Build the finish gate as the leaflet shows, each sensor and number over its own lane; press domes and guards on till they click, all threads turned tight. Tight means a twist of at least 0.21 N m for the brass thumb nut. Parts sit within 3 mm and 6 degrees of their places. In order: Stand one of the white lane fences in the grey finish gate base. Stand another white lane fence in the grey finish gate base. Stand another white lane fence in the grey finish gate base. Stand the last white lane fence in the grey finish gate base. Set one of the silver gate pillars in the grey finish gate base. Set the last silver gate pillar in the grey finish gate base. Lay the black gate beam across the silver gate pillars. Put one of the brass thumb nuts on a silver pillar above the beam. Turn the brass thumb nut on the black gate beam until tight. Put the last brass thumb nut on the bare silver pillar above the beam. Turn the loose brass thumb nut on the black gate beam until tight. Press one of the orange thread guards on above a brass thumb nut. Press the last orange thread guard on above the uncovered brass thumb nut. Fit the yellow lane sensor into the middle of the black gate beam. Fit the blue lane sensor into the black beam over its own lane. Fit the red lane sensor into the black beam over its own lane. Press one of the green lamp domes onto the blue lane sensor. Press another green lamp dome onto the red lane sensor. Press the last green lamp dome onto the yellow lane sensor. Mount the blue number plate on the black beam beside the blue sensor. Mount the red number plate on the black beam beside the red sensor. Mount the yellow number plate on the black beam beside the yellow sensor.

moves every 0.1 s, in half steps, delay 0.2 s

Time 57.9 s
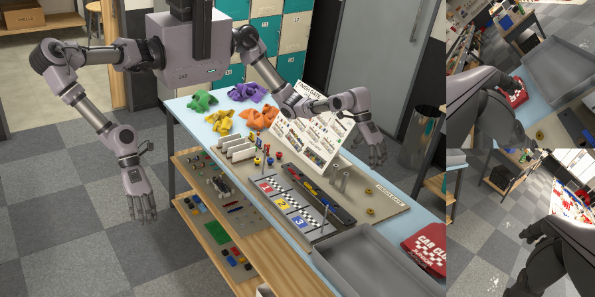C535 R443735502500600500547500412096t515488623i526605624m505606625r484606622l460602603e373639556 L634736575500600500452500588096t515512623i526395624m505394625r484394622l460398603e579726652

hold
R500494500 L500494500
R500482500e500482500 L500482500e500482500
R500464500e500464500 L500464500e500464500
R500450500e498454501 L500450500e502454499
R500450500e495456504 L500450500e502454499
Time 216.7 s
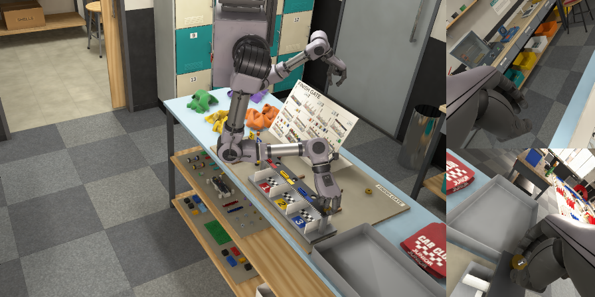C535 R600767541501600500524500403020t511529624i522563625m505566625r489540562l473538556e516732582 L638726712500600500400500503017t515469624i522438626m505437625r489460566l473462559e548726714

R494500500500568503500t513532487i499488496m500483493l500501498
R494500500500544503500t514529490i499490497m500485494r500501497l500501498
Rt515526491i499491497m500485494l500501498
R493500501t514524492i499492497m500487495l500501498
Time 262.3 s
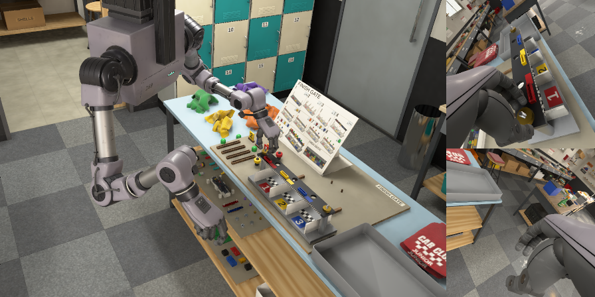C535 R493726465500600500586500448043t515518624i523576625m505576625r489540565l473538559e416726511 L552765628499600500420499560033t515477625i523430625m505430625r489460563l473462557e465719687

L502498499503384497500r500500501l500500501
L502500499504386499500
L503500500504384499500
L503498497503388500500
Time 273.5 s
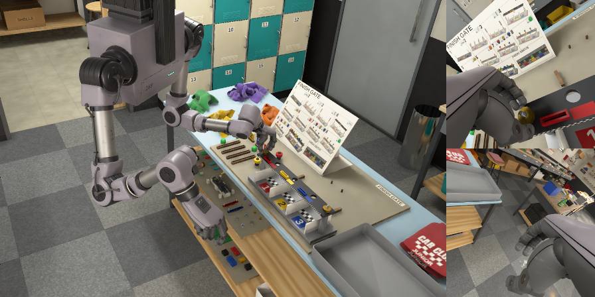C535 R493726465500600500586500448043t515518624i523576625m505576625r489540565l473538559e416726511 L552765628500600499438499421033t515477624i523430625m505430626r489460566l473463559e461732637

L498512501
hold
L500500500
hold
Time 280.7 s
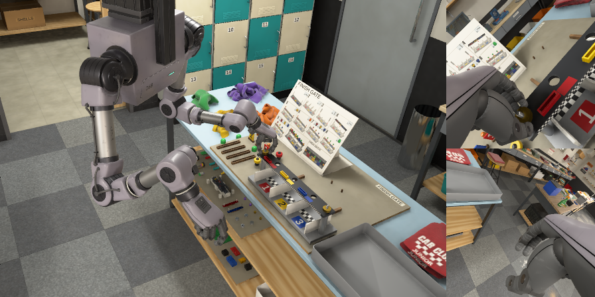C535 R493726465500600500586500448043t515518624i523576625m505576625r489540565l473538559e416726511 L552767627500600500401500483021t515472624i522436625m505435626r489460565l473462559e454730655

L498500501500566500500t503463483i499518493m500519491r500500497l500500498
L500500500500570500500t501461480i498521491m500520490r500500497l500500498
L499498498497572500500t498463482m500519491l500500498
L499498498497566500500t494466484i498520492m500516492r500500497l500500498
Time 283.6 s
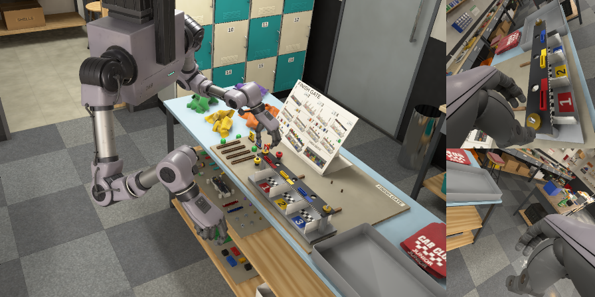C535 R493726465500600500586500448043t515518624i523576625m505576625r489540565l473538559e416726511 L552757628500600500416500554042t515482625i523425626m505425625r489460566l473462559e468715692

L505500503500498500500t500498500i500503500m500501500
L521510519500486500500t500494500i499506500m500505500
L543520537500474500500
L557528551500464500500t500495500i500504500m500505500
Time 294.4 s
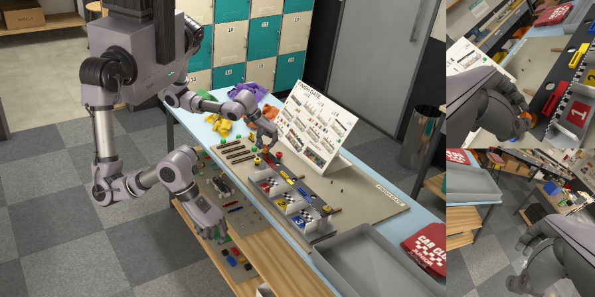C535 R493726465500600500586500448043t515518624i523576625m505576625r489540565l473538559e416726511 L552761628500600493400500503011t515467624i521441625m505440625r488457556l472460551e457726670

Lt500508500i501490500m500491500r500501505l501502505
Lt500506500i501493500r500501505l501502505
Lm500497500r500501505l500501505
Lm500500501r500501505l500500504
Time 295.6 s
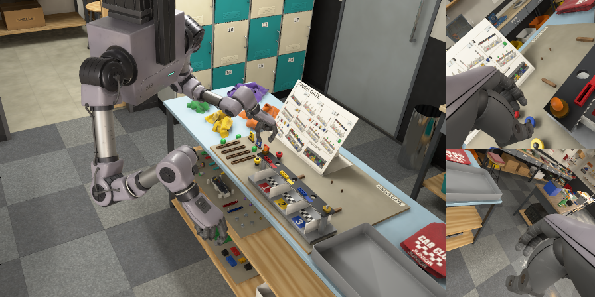C535 R493726465500600500586500448043t515518624i523576625m505576625r489540565l473538559e416726511 L553764651501600495403500476028t515475624i522432625m505432625r489460566l473462560e461713694

L505536610503462500500
L505536610501462502500
L505536610501462502500
L505534610504462502500
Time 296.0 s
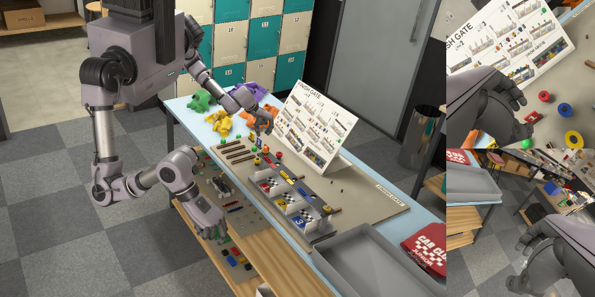C535 R493726465500600500586500448043t515518624i523576625m505576625r489540565l473538559e416726511 L554772675501600496413499450028t515475624i522432625m505432625r489460566l473462560e469697710

L505534610504462502500
L505534610503462500500
L503536611501462502500
L505538610503462503500
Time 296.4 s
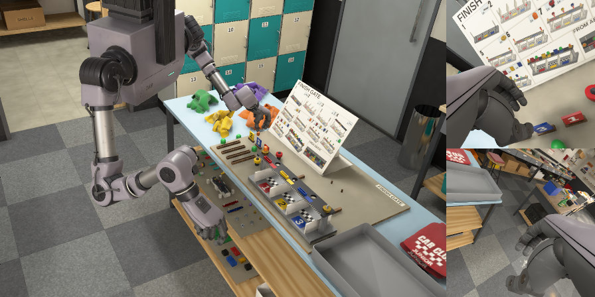C535 R493726465500600500586500448043t515518624i523576625m505576625r489540565l473538559e416726511 L555780699501600498431500428028t515475624i522432625m505432625r489460566l473462560e476688716

L505540598503466503500
L504550566503478500500
L499556527503490500500
L497542503
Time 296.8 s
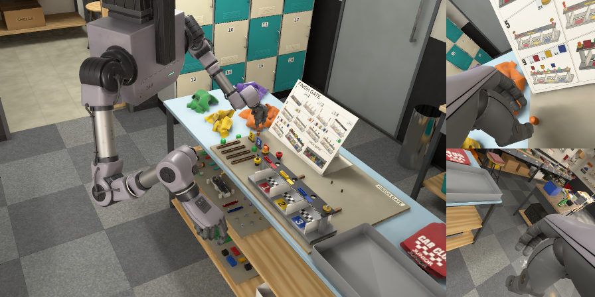C535 R493726465500600500586500448043t515518624i523576625m505576625r489540565l473538559e416726511 L556789717500600499447499415028t515475624i522432625m505432625r489460566l473462560e477692713

hold
hold
hold
hold
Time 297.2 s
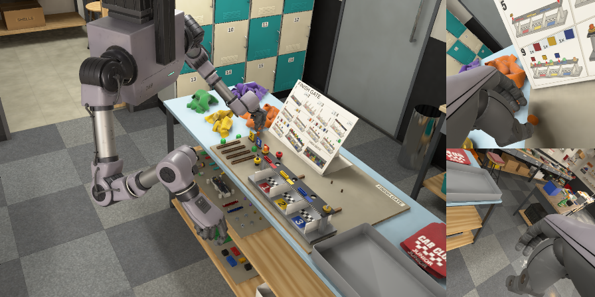C535 R493726465500600500586500448043t515518624i523576625m505576625r489540565l473538559e416726511 L555793717500600500448500415028t515475624i522432625m505432625r489460566l473462560e475699709

hold
L500514500
L502528499
L500534497
L500530497
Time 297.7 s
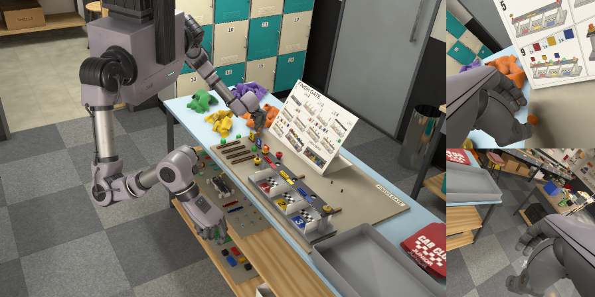C535 R493726465500600500586500448043t515518624i523576625m505576625r489540565l473538559e416726511 L555796716499600500448500415028t515475624i522432625m505432625r489460566l473462560e475702706

L500518500
hold
hold
hold
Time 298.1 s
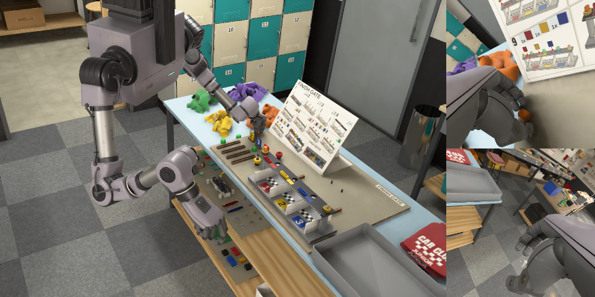C535 R493726465500600500586500448043t515518624i523576625m505576625r489540565l473538559e416726511 L555800716499600500448500415028t515475624i522432625m505432625r489460566l473462560e475706703

Li500501500m500502500
L500500500t500496501i500505500m500505500
Lm500505500
Lt500496500i500505500m500506500
Lt500494500i500505500m500506500
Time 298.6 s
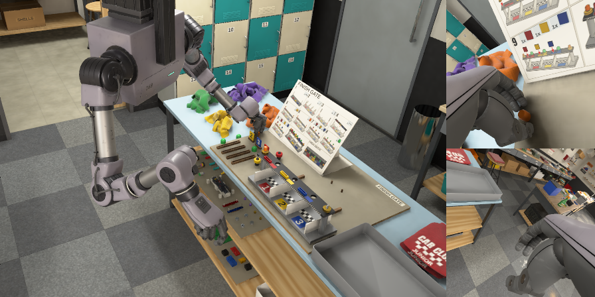C535 R493726465500600500586500448043t515518624i523576625m505576625r489540565l473538559e416726511 L555800716500600500448500415022t515473625i522436625m505436626r489460566l473462560e474706703

Li500505500m500506500
Lt500495500i500505500m500505500
Lt500495500i500504500
Lt501487496i500505498m500506497r500500499l500500499
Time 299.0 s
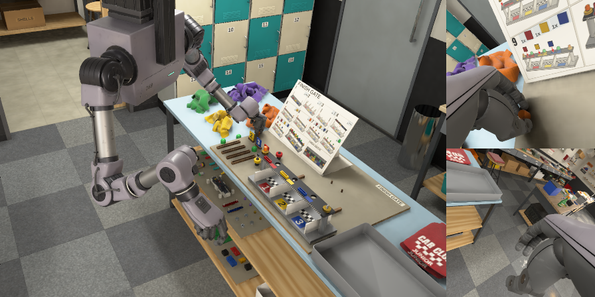C535 R493726465500600500586500448043t515518624i523576625m505576625r489540565l473538559e416726511 L555800716500600500448500415011t515468625i522441626m505442626r489460566l473462560e474706703

Lt503476491i499510496m500511494r500500497l500500497
L500496500t503476489i499511495m500511493
L500474500t502480492i499511496m500510495r500500497l500500498
L501456502t501482493r500500497l500500498
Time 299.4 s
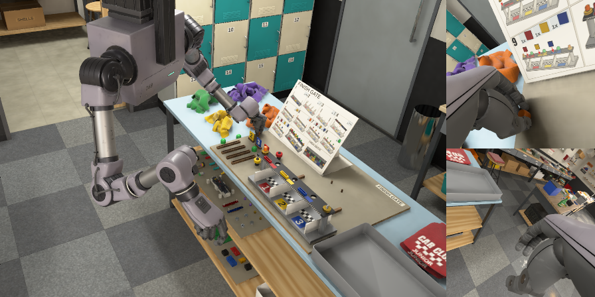C535 R493726465500600500586500448043t515518624i523576625m505576625r489540565l473538559e416726511 L555800716500600500448500415007t515465624i521441625m505443625r489459564l473462558e474706703

L500466503t502478491i499513495m500511494l500500498
Lt503474489i499514494m500513493r500500497l500500498
Lt503476490i499513495m500512494l500500498
Lt502481492i499511496m500510495r500499497l500499498
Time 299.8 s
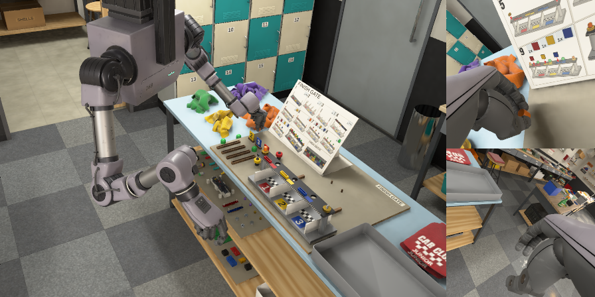C535 R493726465500600500586500448043t515518624i523576625m505576625r489540565l473538559e416726511 L555793716500600500448500415007t515464624i521442625m505444625r489459560l473462555e475699708

L500496500l500499498
L500474500r500499498l500499498
L501452502r500499499
L503442503t502477491i499512495m500511494r500499499l500499499
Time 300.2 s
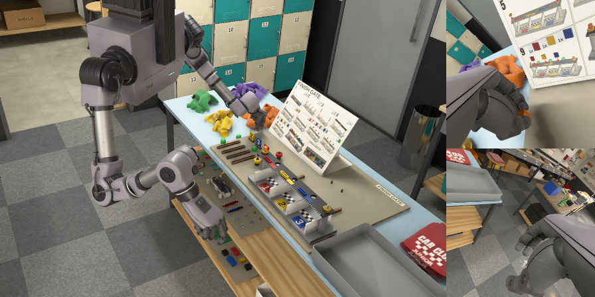C535 R493726465500600500586500448043t515518624i523576625m505576625r489540565l473538559e416726511 L555793716500600500448500415007t515465624i521442625m505444625r488459557l473461553e476697710

L500448500t503474489i499514494m500513493r500499499
L499470498t503471486i499516493m500515492l500499499
Lt504469485i499517493m500516491
L500500497t503472487i499515493m500514492
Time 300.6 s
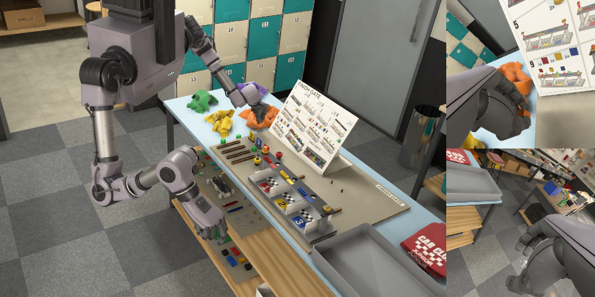C535 R493726465500600500586500448043t515518624i523576625m505576625r489540565l473538559e416726511 L555781717500600500448500415007t515464623i521442625m505444625r488457556l472460551e482682718

Lt502478491i499512495m500511494
Lt502479492 B501499500
B503491500
Lt502479492i499512496m500511495 B506477499
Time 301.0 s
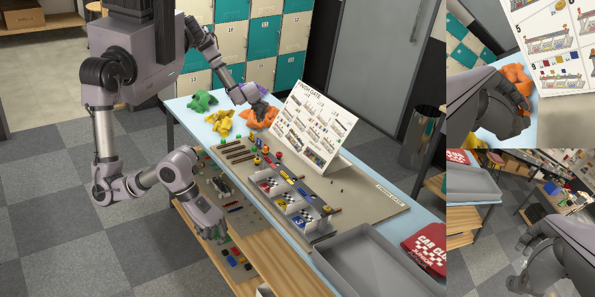C535 R493726465500600500586500448043t515518624i523576625m505576625r489540565l473538559e416726511 L555781716500600500448500415007t515464623i521442625m505444625r488457556l472460551e482681718

B510461498
B512452497
B512451498
B510459498
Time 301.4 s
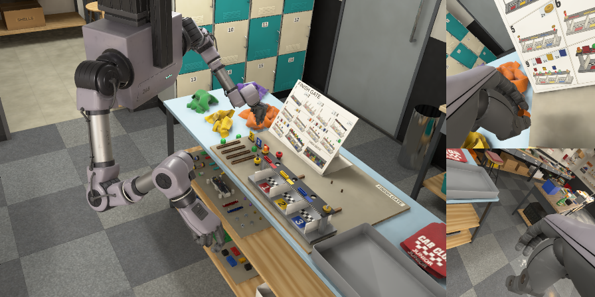C535 R488726451500600500585500448043t515518624i523576625m505576625r489540565l473538559e412726497 L552781701500600500447500415007t515465624i521442625m505444625r488457556l472460551e479681704

Lt502480493i499511496m500510495 B507471499
Lt502481493 B503487499
hold
hold
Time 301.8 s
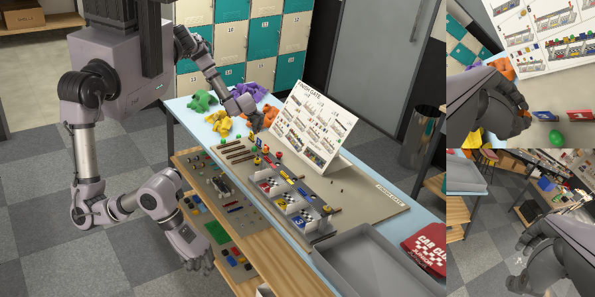C535 R483726437500600500585500448043t515518624i523576625m505576625r489540565l473538559e407726484 L548782687500600500447500415007t515465624i521442625m505444625r488457556l472460551e475681690

hold
hold
hold
L519494473500506500500
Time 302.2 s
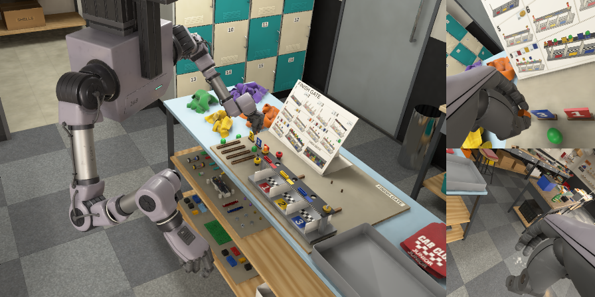C535 R483726438500600500585500448043t515518624i523576625m505576625r489540565l473538559e407726485 L548781689500600500447500415007t515465624i521442625m505444625r488457556l472460551e475681691

L537490445500512500500
L553486423500516500500
L559484415500520500500
L564484406499522498500
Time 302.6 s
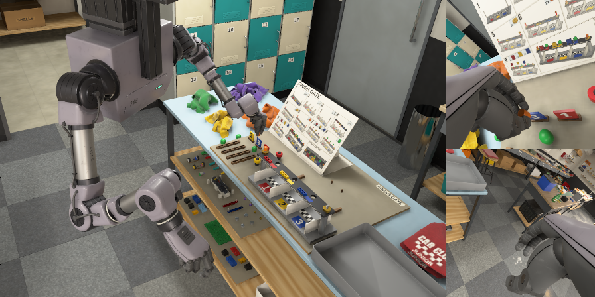C535 R483726438500600500585500448043t515518624i523576625m505576625r489540565l473538559e407726485 L555779679499600500441500419007t515465624i521442625m505444625r488457556l472460551e475689687

L564484406500520497500
L561484405500520497500
L558482405499522498500t501482493
L556482402499522498500
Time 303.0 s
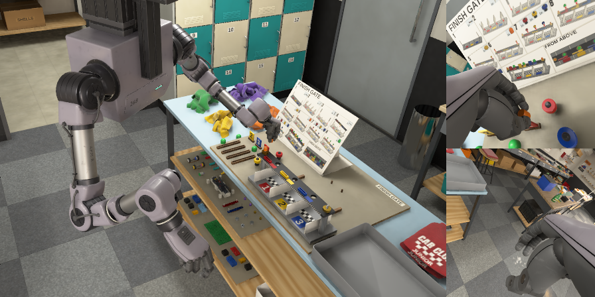C535 R483726438500600500585500448043t515518624i523576625m505576625r489540565l473538559e407726485 L569776658500600500429500430007t515465624i521442625m505444625r488457556l472460551e478707673

L553482402499520498500
L549484400499520498500
L547482399502522499500
L542482395502522499500
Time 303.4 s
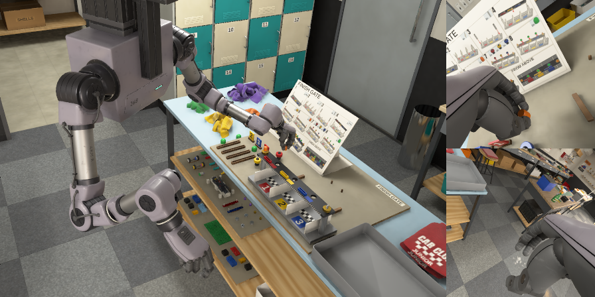C535 R483726438500600500585500448043t515518624i523576625m505576625r489540565l473538559e407726485 L581772637501600499419500442007t515465624i521442625m505444625r488457556l472460551e484719654

L539482392499522498500
L535482393499522498500
L532482396499520498500
L528482389499522498500
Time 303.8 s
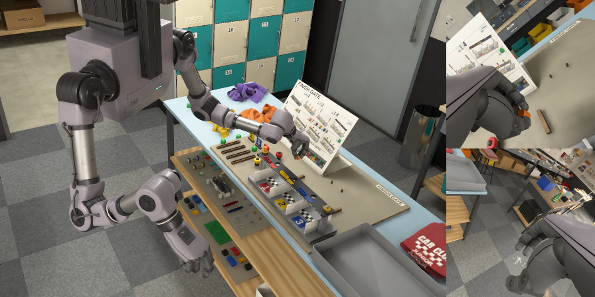C535 R483726438500600500585500448043t515518624i523576625m505576625r489540565l473538559e407726485 L589768617501600499411501454007t515465624i521442625m505444625r488457556l472460551e490726633

L524482390499522498500
L521482392499520498500
L520482391499520498500
L514482388499522498500
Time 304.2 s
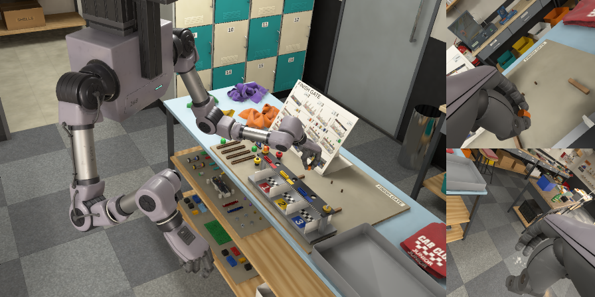C535 R483726438500600500585500448043t515518624i523576625m505576625r489540565l473538559e407726485 L595764591502600498404501470007t515465624i521442625m505444625r488457556l472460551e495726613

L510484389499522498500
L507484388499520498500
L505482390500520500500
L504482388499520498500
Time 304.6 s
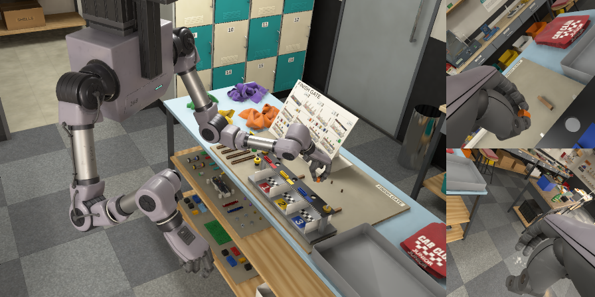C535 R483726438500600500585500448043t515518624i523576625m505576625r489540565l473538559e407726485 L598760567502600498401502486007t515465624i521442625m505444625r488457556l472460551e497723595

L505484393499520498500
L504494412499516498500
L502504438497512500500t502479492i499512495
L498506470t503476490i499514494m500512493
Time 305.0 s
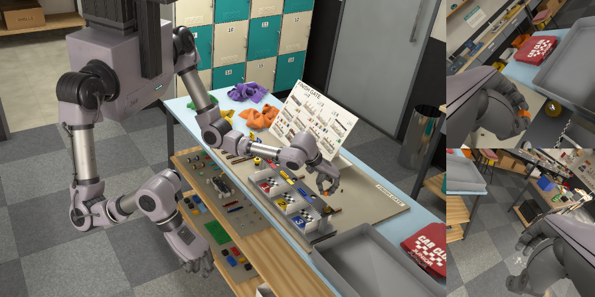C535 R484726438500600500585500448043t515518624i523576625m505576625r489540565l473538559e407726485 L599757545502600497400502500007t515465624i521442625m505444625r488457556l472460551e500717581

L501502492500502500500
Lt502481493i499511496m500510495
Lt502480492i499511495
hold
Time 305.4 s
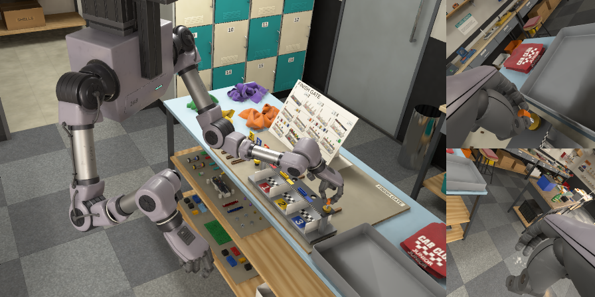C535 R483726438500600500585500448043t515518624i523576625m505576625r489540565l473538559e407726485 L599758541502600497400502503007t515465624i521442625m505444625r488457556l472460551e501715579

hold
L500500503
Lt502478491i499512495m500511494
Lt502477491i499513495
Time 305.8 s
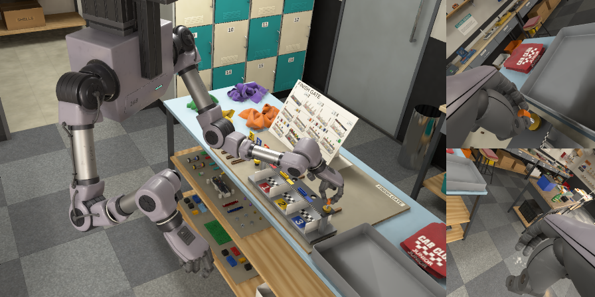C535 R483726438500600500585500448043t515518624i523576625m505576625r489540565l473538559e407726485 L599758541502600497400502503007t515465624i521442624m505444625r488457556l472460551e501715579

hold
hold
L500504500
L500508500501500502500
L500510500
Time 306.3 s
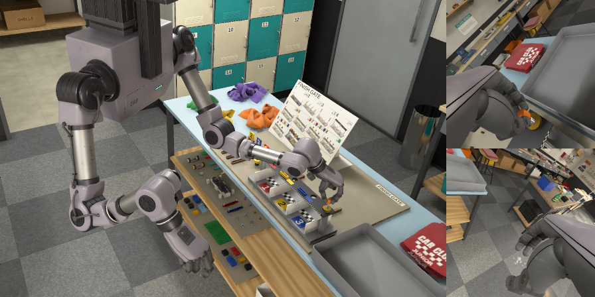C535 R483726438500600500585500448043t515518624i523576625m505576625r489540565l473538559e407726485 L599759541502600497400502503007t515465624i521442625m505444625r488457556l472460551e500715579

L500506500503500500500
L499510498
L499512498
hold
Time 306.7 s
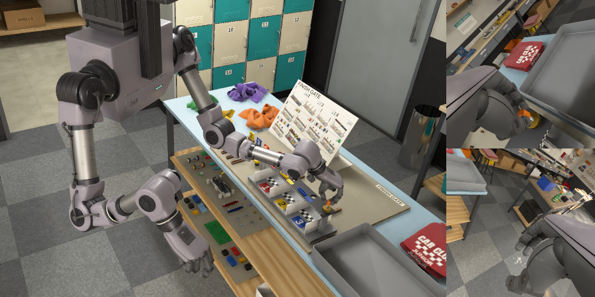C535 R483726438500600500585500448043t515518624i523576625m505576625r489540565l473538559e407726485 L599760541502600498400502503007t515465624i521442625m505444625r488457556l472460551e501715578

hold
hold
L500506500
L500510500
L500514500
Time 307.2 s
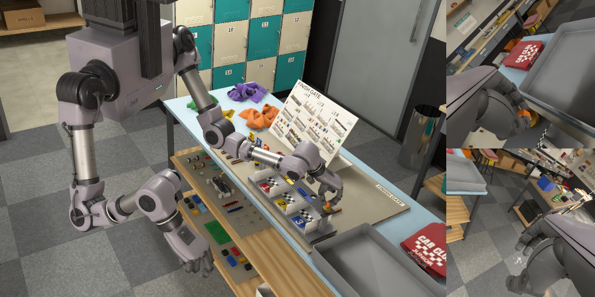C535 R484726438500600500585500448043t515518624i523576625m505576625r489540565l473538559e407726485 L599762541502600498400502503007t515465624i521442625m505444625r488457556l472460551e501715579

L500514500
L498516501t503476490m500512494
L497518500t504472488i499515494m500513494
L497518500t505467485i499516493m500514493
